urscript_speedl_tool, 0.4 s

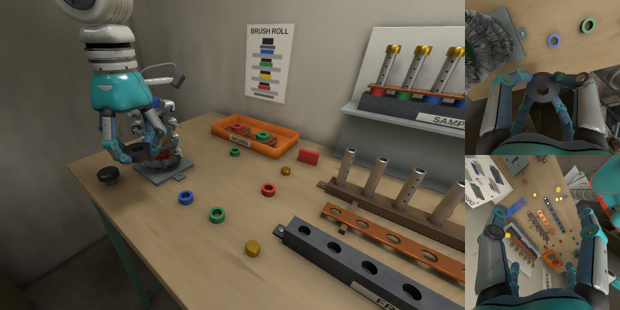R 369 -255 30, 0 100 0, -89 0 46, 126, tips 0 -73 123, 72 0 123, 0 72 123, -72 0 123. L -165 174 305, 0 100 -1, 98 0 -21, 45, tips 0 30 123, 29 0 122, 0 -28 123, -29 0 123. Base. Head 28 31. Camera 303, 0 52 85, 100 0 0

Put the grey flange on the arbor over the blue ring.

speedl(in_tool([0.000, 0.000, 0.000, 0.00, 0.00, 0.00]), a=5) # right
rq_move(0) # right
set_thumb([0.000, 0.000, 0.000]) # right
set_index([0.000, 0.000, 0.000]) # right
set_middle([0.000, 0.000, 0.000]) # right
set_ring([0.000, 0.000, 0.000]) # right
speedl(in_tool([0.141, 0.005, -0.184, -0.02, -0.01, -0.41]), a=5) # left
rq_move(194) # left
set_thumb([0.000, 0.000, 0.000]) # left
set_index([0.000, 0.000, 0.000]) # left
set_middle([0.000, 0.000, 0.000]) # left
set_ring([0.000, 0.000, 0.000]) # left
set_base([0.000, 0.000, 0.000])
set_head([0.00, 0.00])
